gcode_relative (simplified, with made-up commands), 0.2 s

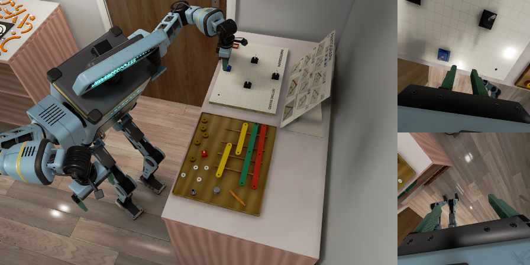R 394 -338 236, 0 0 -100, 0 -100 0, 110. L 290 537 109, 0 0 -100, 43 -90 0, 34. Base. Camera 994 -493 1239, -39 45 -80, 78 62 -4

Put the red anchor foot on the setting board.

T2 G91 G1 X19.8 Y-43.2 Z0.7 A0.0 B0.1 C2.1 S33.9
